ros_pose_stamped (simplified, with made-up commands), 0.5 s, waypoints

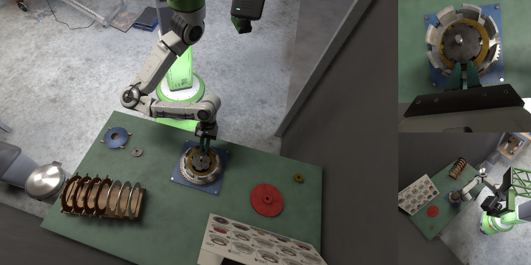R 710 -20 74, 40 -20 -89, -46 -89 0, 15. Base. Camera 1136 -158 970, -49 13 -86, 24 97 1
pose: {position: {x: 0.7103, y: -0.0202, z: 0.0737}, orientation: {x: 0.945, y: -0.230, z: 0.225, w: 0.054}}
gripper: {position: 0.0148}
base: {forward: 0.0000, left: 0.0000, turn_left: 0.000}

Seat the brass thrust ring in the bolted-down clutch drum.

pose: {position: {x: 0.7097, y: -0.0263, z: 0.0881}, orientation: {x: 0.954, y: -0.183, z: 0.235, w: 0.041}}
gripper: {position: 0.0339}
base: {forward: 0.0001, left: 0.0001, turn_left: 0.000}
